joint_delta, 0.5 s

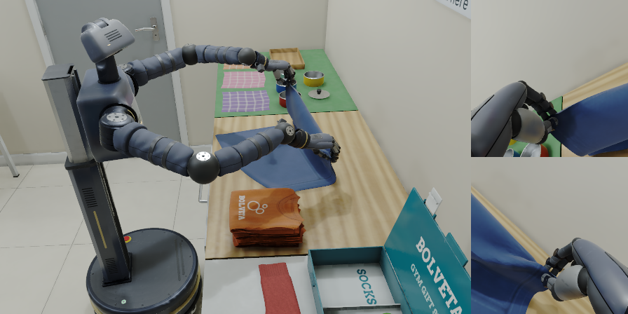R joints 80 44 -81 73 44 -39 45, 772 -285 239, 40 2 -92, 92 4 40, 1, tips 17 45 122, 21 62 126, 4 60 125, -13 54 122, -28 56 109. L joints 94 29 -85 79 -139 63 -117, 752 139 346, 40 2 -92, -92 -4 -40, 0, tips 17 -44 122, 21 -59 126, 4 -57 125, -12 -52 122, -27 -54 110. Torso joints 613. Base. Camera 260 -1412 1052, 13 82 -55, 98 -19 -5

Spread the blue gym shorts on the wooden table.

R516458482418537531462499t502524488i499481493m501489495r500501500l500500500 L498468500426509466471500t503476487i499519492m500508496r500500500l500500500 T501 B477500500
